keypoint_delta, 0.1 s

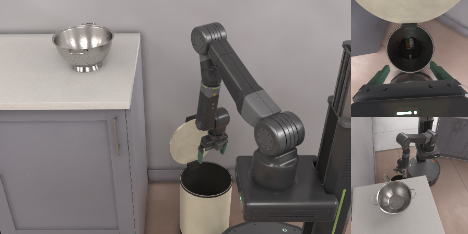R 150 1222 1548, -9 99 14, 85 0 52, 110. Camera 1726, 0 55 84, 100 1 0

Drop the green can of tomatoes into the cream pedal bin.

R503496496500499499500500500
